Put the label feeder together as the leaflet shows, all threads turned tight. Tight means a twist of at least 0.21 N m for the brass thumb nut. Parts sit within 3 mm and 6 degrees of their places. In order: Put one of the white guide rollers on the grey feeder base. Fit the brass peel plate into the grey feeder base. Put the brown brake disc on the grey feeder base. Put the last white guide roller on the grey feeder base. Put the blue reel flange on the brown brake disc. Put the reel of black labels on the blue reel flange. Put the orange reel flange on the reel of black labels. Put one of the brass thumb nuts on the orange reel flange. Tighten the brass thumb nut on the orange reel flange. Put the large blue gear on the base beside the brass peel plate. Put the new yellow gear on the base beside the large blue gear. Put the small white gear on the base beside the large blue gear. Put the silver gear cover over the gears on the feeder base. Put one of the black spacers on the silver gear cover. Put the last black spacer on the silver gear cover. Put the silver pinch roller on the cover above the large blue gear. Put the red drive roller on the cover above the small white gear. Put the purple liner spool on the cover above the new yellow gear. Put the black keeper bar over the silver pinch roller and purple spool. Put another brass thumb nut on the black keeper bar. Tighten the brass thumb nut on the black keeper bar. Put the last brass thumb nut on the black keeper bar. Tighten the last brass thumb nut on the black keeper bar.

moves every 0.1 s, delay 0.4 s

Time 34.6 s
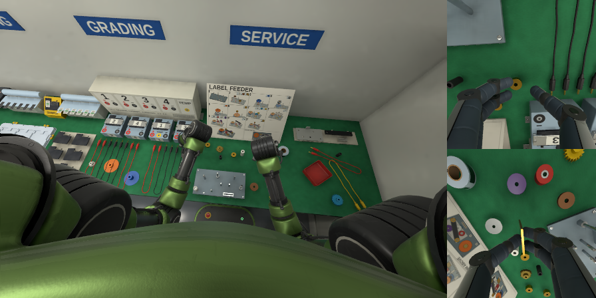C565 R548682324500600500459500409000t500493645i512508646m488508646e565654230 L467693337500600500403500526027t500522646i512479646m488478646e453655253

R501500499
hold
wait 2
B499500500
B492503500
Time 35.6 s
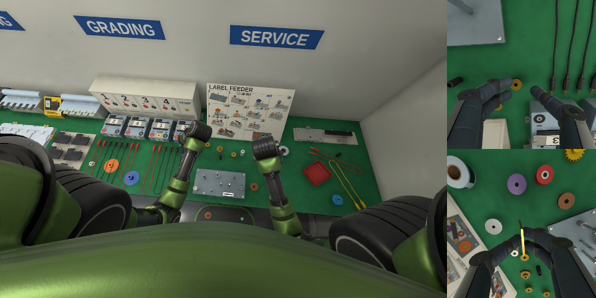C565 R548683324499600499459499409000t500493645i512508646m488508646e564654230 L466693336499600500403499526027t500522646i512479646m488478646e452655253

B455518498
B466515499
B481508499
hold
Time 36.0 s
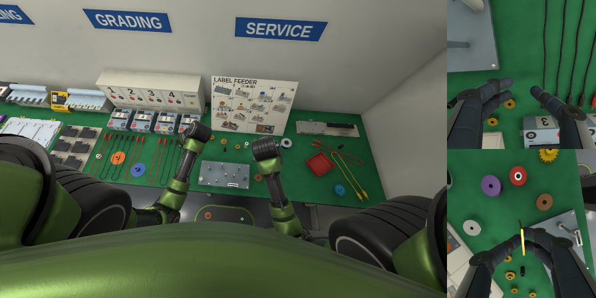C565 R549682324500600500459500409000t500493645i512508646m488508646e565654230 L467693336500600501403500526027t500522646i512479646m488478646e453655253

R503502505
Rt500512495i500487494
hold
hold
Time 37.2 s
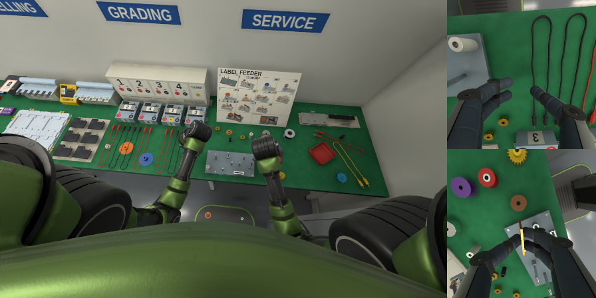C565 R549682324500600500459500409000t500493645i512508646m488508646e565654230 L466693337500600500403500526027t500522646i512479646m488478646e453655253

R490466493500496500500
R477458485500490500500
R463467476500485500500
R454488469500481500500
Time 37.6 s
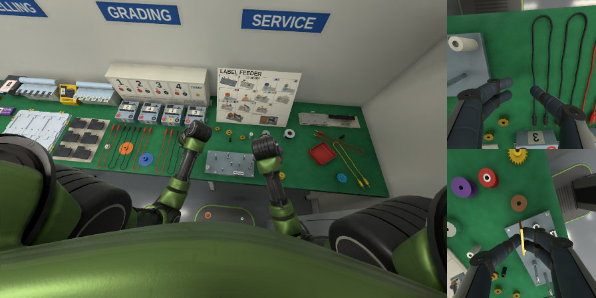C565 R548681324500600500459500409000t500493645i512508646m488508646e565654231 L467693337500600500403500526027t500522646i512479646m488478646e453655254

R453511467500481500500
R462535473500484500500
R473551481500489501500
R486555490500494501500
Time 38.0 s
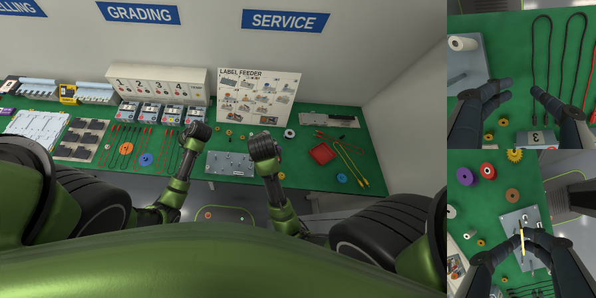C565 R535670316501600500477500403000t500493645i512508646m488508646e566654232 L467693337500600500403500526027t500522646i512479646m488478646e453655253

R493550494500497501500
R498532497
R499515498
hold
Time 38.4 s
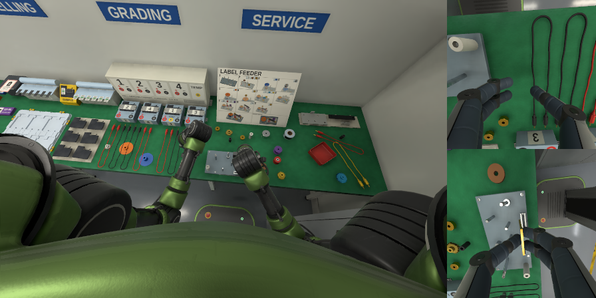C565 R526686311501600500489500401000t500493645i512508646m488508646e572653226 L467693337500600500403500526027t500522646i512479646m488478646e453655254

hold
hold
R501500499499500500500
R502503500495500502500
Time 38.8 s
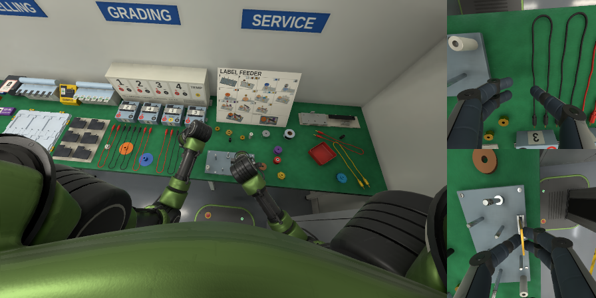C565 R526692310500600500490500401000t500493645i512508646m488508646e574652224 L467693337500600500403500526027t500522646i512479646m488478646e453655254

R502505502492500503500
R502507502493500503500
R501506501496500501500
R500506499
R500504498
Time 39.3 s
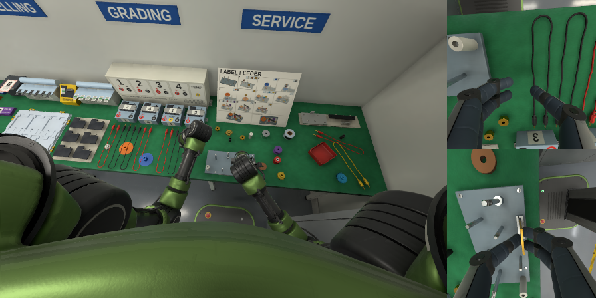C565 R526693310499600497490497401000t500493645i512508646m488508646e572653225 L467693337500600500403500526027t500522646i512479646m488478646e453655254

R501503498
hold
R501502498
R500501498
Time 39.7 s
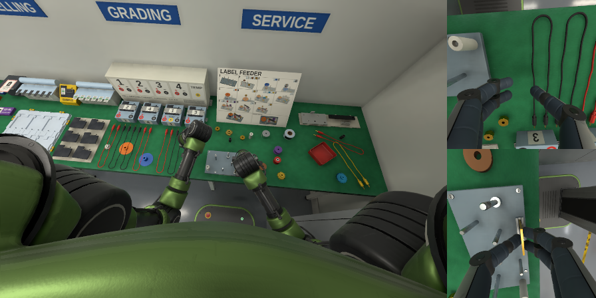C565 R526696310497600492490492401000t500493645i512508646m488508646e571653225 L467693337500600500403500526027t500522646i512479646m488478646e453655254

R499500499
R498500500
R499500501
R501500501
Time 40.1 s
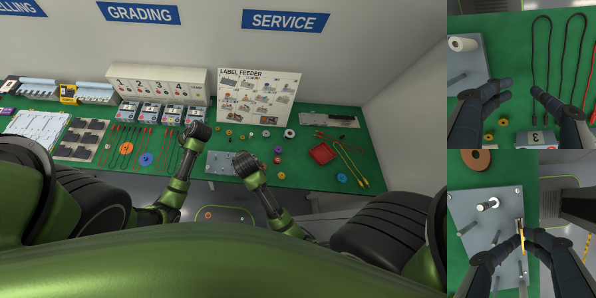C565 R527696310497600492490492401000t500493645i512508646m488508646e572653225 L467693337500600500403500526027t500522646i512479646m488478646e453655254

R501502500
R501503498
R500504498t500513494m500489496
R500502498
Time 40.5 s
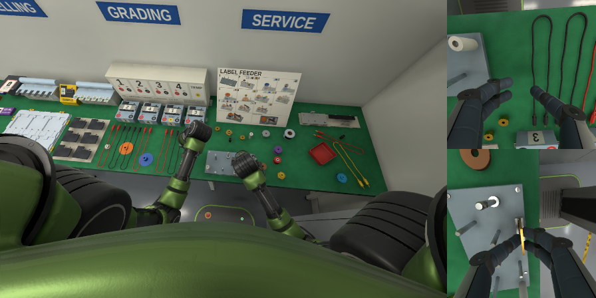C565 R526697311497600492490492401000t500493645i512508646m488508646e571653225 L467693337500600500403500526027t500522646i512479646m488478646e453655254

hold
hold
hold
Lt500503500i500498501m500498501
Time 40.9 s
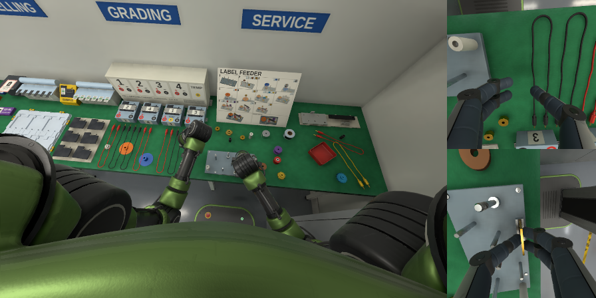C565 R526698310497600492490492401000t500493645i512508646m488508646e571653225 L467693337500600500403500526027t500522646i512479646m488478646e453655254

Lt500515504i500485504m500485504
Lt500532504i500466504m500469504
Lt500543500i500459501m500455500
Lt500539496i500461496
Lm500475495
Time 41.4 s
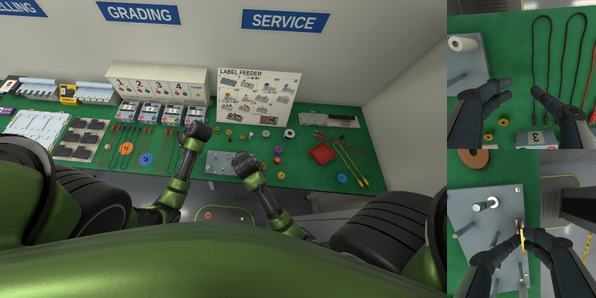C565 R526698310497600492490492401000t500493645i512508646m488508646e571653225 L467693337500600500403500526042t500530648i512471649m488471649e453655254

hold
Lm500494498
hold
Rt500506497i500493497m500494497 Lt500492500i500509500m500508500
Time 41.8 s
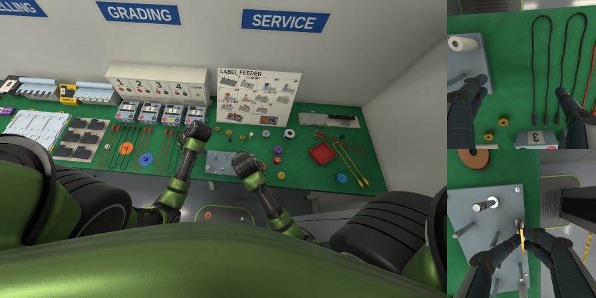C565 R526698310497600492490492401000t500493645i512508646m488508646e571653225 L467693337500600500403500526126t500573646i512429647m488430648e453655254

Rt500499500i500499500m500499500 Lt500488500i500512500m500512500
R500498499t500498500i500502500m500502500 Li500512500m500512500
R500497499t500498500i500503500m500503500 Lt500490499i500511499m500511499
R501487499t500497500i500504500m500504500 Lt500490500i500511500m500511500
R501472500t500494500i500506500m500505500 Lt500489500i500512500m500512500
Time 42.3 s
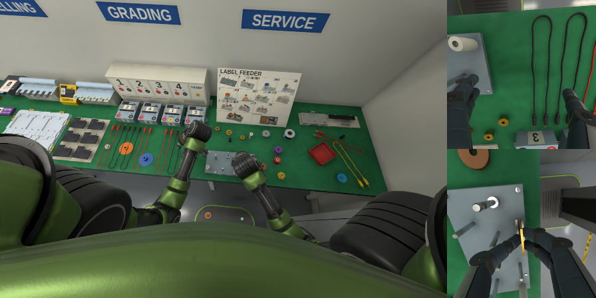C565 R526698310497600492490492401000t500492645i512508647m488508647e571653225 L467693337500600500403500526117t500568646i512434647m488434647e453655254

R506457501500502500500i500504500 L503491498503501499500t500489500i500513499m500512500
R514448503500505500500 L509477497508502498500t500489499i500512495m500512496
R527448505500509500500 L522467494513505497500t500489495i500512490m500512491
R539454508501513500500 L537466491515508496500t500488489i500511486m500512485
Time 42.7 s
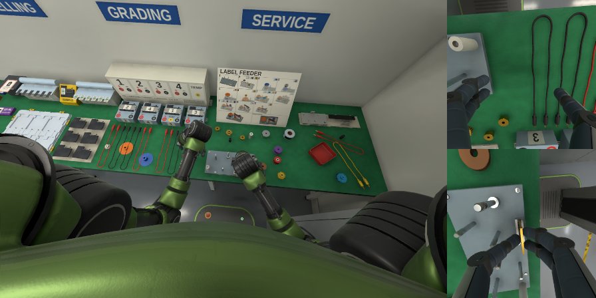C565 R527695310497600492490492401005t500489646i512511647m488511647e571653225 L467693337500600500403500526094t500557646i512446646m488446647e453655254

R550466509501516499500 L550473489513510496500t500489486i500504493m500504493
R557477509501518498500 L557482488510512496500t500496493i500503494m500503493
R561486508501520498500 L561489489506513496500t500496494m500501497
R563492506501521498500 L563495489504514495500t500499501i500503498m500503498
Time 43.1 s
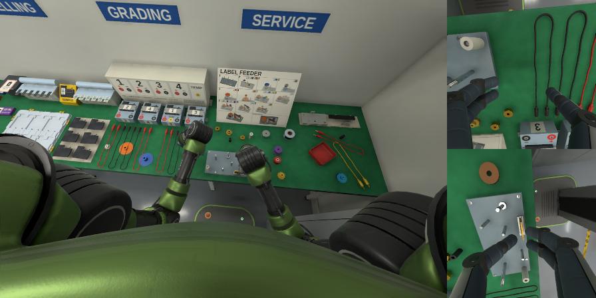C565 R533678312496600493483492402013t500485646i512515647m488514647e568654228 L471685336502599510404499529064t500543643i512462640m488462641e451655250

R564497502501521498500 L563498489503514495500t500498497i500500499m500501499
R564499499501521498500 L563500488502514496500
R564500496501522498500 L563499488501514497500
R564500494502522498500 L563499488499514499500
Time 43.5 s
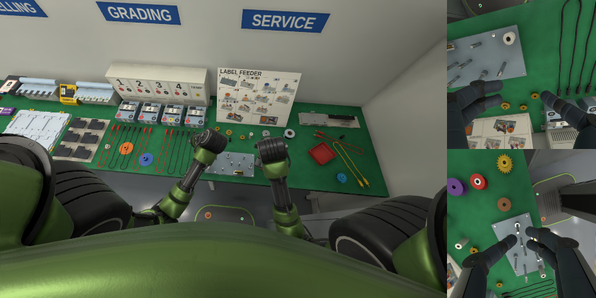C565 R555670315496600495459494409013t500484646i512515647m488514647e564654227 L494679332510597521410499544050t500534632i512467632m488467632e451655251

R564500491501522498500 L564499489498514500500
R564500488501521497500 L564500489497513502500
R563501485501521497500 L563503489496513503500
R562501482501521497500 L562508489495513504500
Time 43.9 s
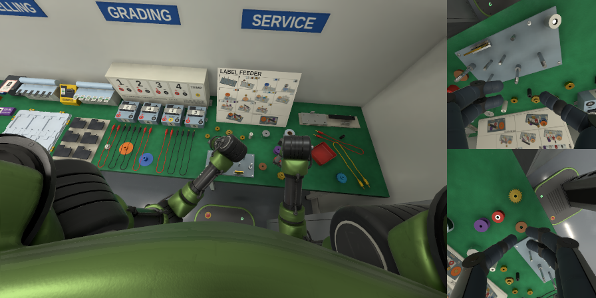C565 R574670315496600497439495421013t500484646i512515647m488514647e560654227 L513679329516596521418501557049t500534630i512467631m488468632e457654256

R561503479500521498500 L559516490494513505500
R560504476500521498500 L555527491494512507500
R555509476500520497500 L547538492494510508500
R547515478500517497500 L536548494494508508500
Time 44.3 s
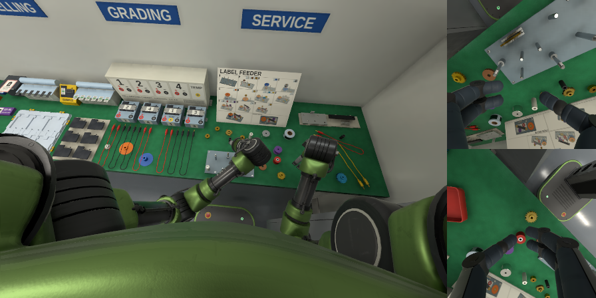C565 R596670311497600499421497439013t500484646i512515647m488514647e557654229 L536680325516598515428501570049t500534630i512467631m488468632e471652263

R534516483500512498500 L524551495494505508500
R518511489 L512548497495503506500
R506504495500503499500 L505535498497501504500
L500520499
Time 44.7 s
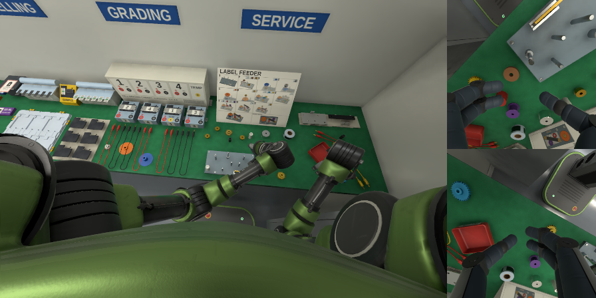C565 R619673302499600500408499462013t500484646i512515647m488514647e556654233 L556692321507600505439500579049t500534630i512467631m488468632e485647268

hold
L499501499500500500500
hold
hold
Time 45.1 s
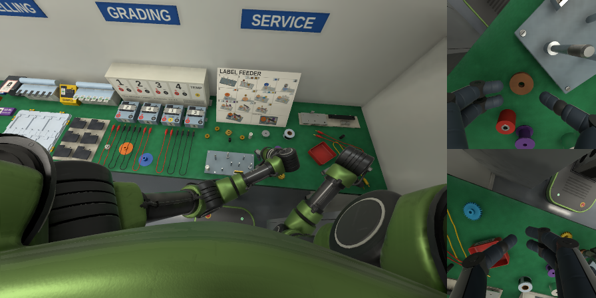C565 R623676299499600500405499468013t500484646i512515647m488514647e555654233 L559706320500600500441500581049t500534630i512467631m488468632e491644270

hold
hold
hold
R498498500
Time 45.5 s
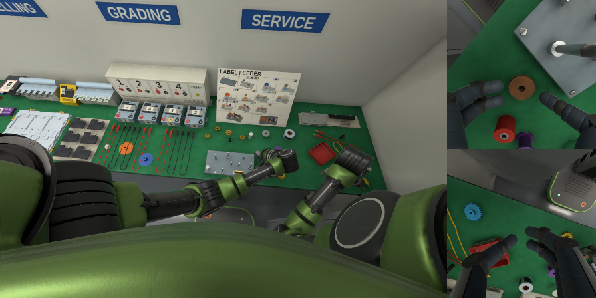C565 R623676299500600500405500468013t500484646i512515647m488514647e556654233 L559707321500600500441500581049t500534630i512467631m488468632e491644270

hold
hold
hold
L498502499500501500500
L497505499499502500500
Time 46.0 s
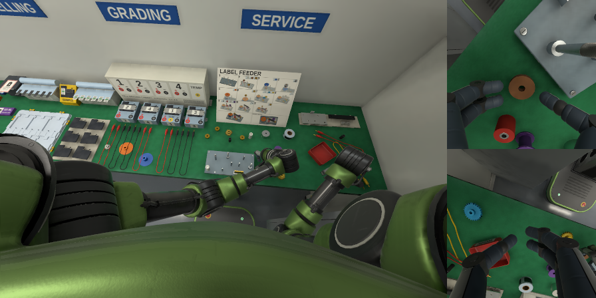C565 R623675299500600500405500468013t500484646i512515647m488514647e556654233 L559706320500600500441500581049t500534630i512467631m488468632e491644270

L497508499
L497509500
L498508499
L499507499
hold
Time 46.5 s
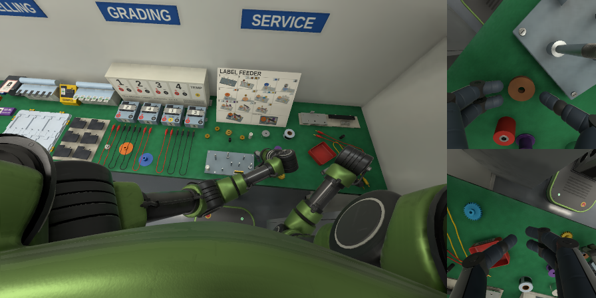C565 R623675299500600500405500468013t500484646i512515647m488514647e556654233 L559708320500600499442501582049t500534630i512467631m488468632e491644270

hold
hold
Lt500495500i500505499m500505499
hold
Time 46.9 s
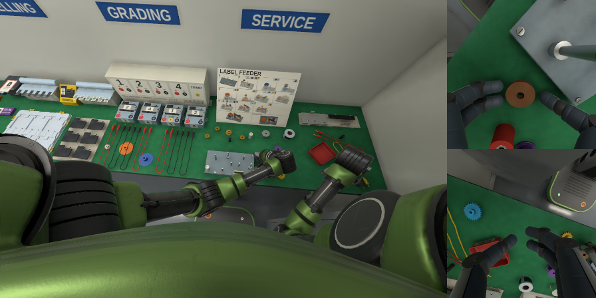C565 R623675299500600500405500468013t500484646i512515647m488514647e556654233 L558711320500600499442500582049t500534630i512467631m488468632e491644270

Li500505499
Lt500495500i500505500m500505500
Lt500495500i500505500m500505500
Lt500495500i500505500m500505500
Lt500499500i500501500m500501500
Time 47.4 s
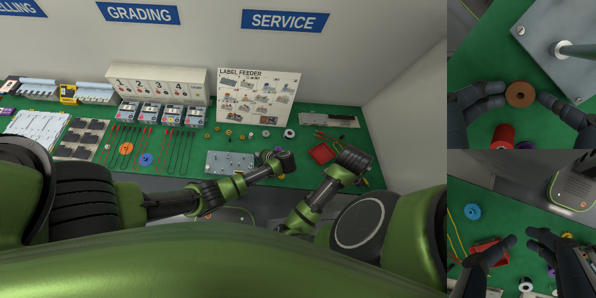C565 R623675299500600500405500468013t500484646i512515647m488514647e556654233 L558711321500600500442500582041t500530630i512472631m488472631e491644270

Lt500496498i500502499m500502499
Lt500493496i500504498m500505497
Lt500490495i500506497m500507497
L498491500500501500500t500491496
L497474501i500506498
L493457505501502500500m500507498
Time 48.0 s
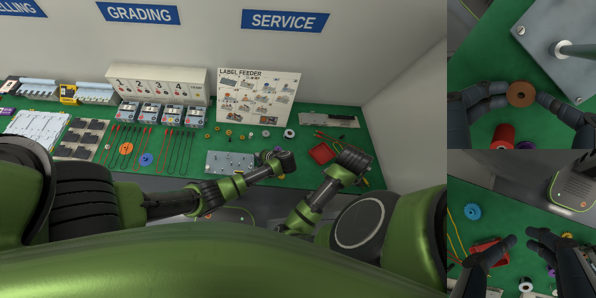C565 R623675300500600500405500468013t500484646i512515647m488514647e556654233 L558711321500600499442500582036t500527630i512475631m488474631e491644270

L486447511501504500500
L475447517500507500500
L464454523500510500500
L454464526500512500500
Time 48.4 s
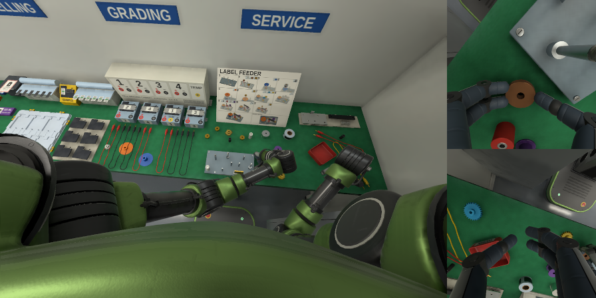C565 R623675299500600500405500468013t500484646i512515647m488514647e556654233 L558704321500600500443500583034t500526628i512475630m488475630e489645270

L446475526500514500500
L441484522500515500500
L437492516501516500500
L436497509501516500500
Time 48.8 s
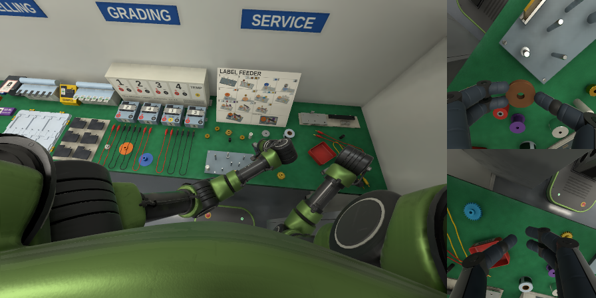C565 R623675300500600500405500468013t500484646i512515647m488514647e556654233 L549689327500600500451500587034t500526628i512475630m488475631e482648270

L434500503501516500500
L435502496501516500500
L435505489501516501500
L442509486501514501500
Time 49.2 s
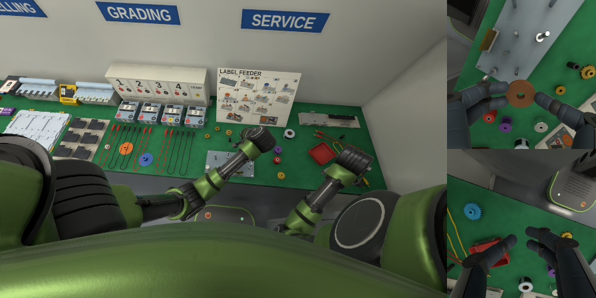C565 R623675299500600500405500468013t500484646i512515647m488514647e556654233 L526683335501600500470501595034t500526628i512475630m488475631e468652265

L453514485500511500500
L469514488500507500500
L484509493500504500500
hold
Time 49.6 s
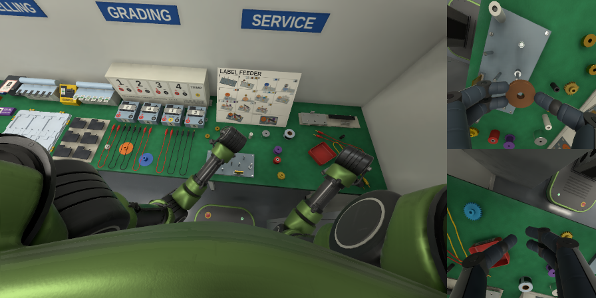C565 R623675299500600500405500468013t500484646i512515647m488514647e556654233 L504685333500600500489500599034t500526628i512475630m488475631e453655253

hold
L500500499
hold
L499501498
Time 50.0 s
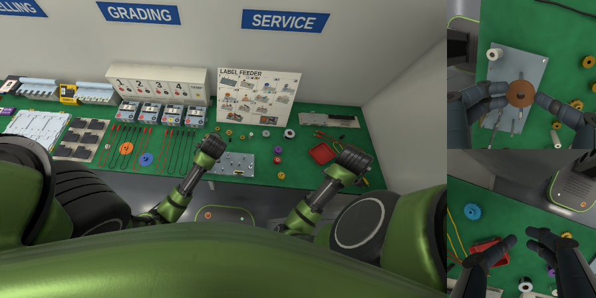C565 R624675300500600500405500468013t500484646i512515647m488514647e556654234 L497689331501600500495500600034t500526628i512475630m488475631e447654246

L499503498500499501500
L499506499
L500507499
L500508499
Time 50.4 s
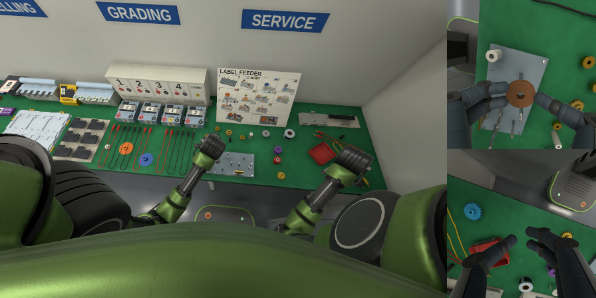C565 R623675300500600500405500468013t500484646i512515647m488514647e556654234 L496689331501600500495500600034t500526628i512475630m488475631e447654246

L499510499
L499512499
L499512499
L500509499
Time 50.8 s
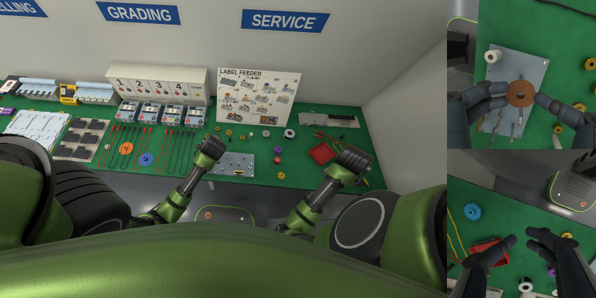C565 R623675300500600500405500468013t500484646i512515647m488514647e556654234 L496692331500600500495500600034t500526628i512475630m488475631e447654246

L501505499t500493498m500507497
L501503499
L500502498
L499501498
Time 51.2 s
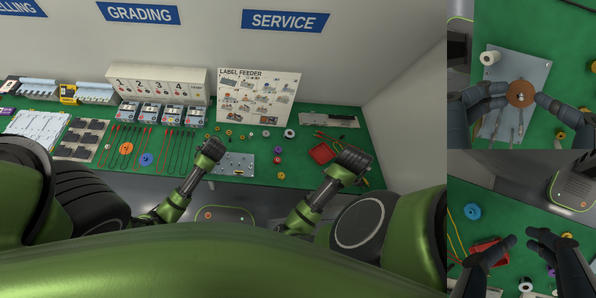C565 R623675300500600500405500468013t500484646i512515647m488514647e556654234 L496695331500600500495500600034t500526628i512475630m488475630e447654245

L498500499
L498500500
L499500501
L501501501
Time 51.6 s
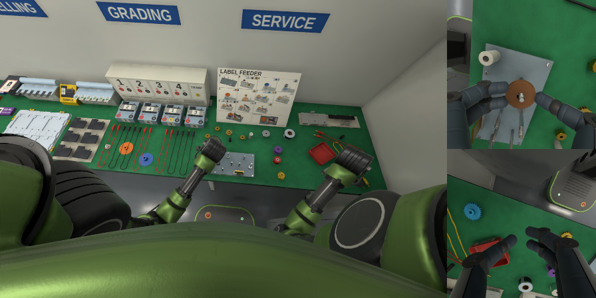C565 R624675300500600500405500468013t500484646i512515647m488514647e556654234 L496695331500600500495500600034t500526629i512475630m488475630e446654245

L502501500
L501500498
L500499497
L498499497
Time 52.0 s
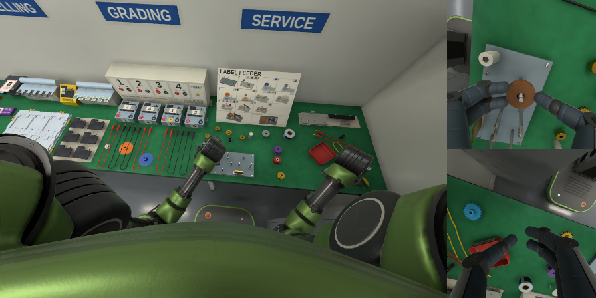C565 R623675300500600500405500468013t500484646i512515647m488514647e556654234 L496695331500600500495500600034t500526629i512475630m488475630e447654245

L497500498
L497500500
L499501501
L500502501
